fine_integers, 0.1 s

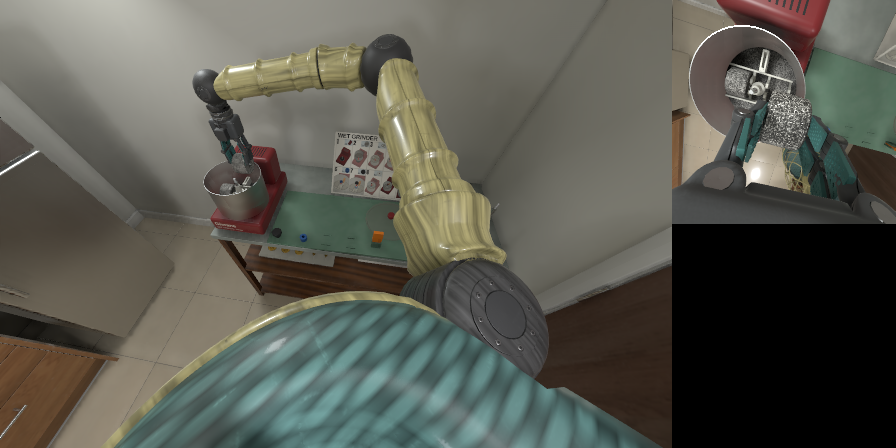R 865 -220 347, 1 -2 -100, -75 -66 1, 52. Base. Head -39 52. Camera 109 -49 840, 47 -39 -79, -64 -77 0
86533,-21964,34739,28473,-12896,233,5163,0,0,0,-6891,9098

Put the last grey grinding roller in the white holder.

88302,-21022,32121,28567,-12938,89,4169,2,0,0,-6885,9097
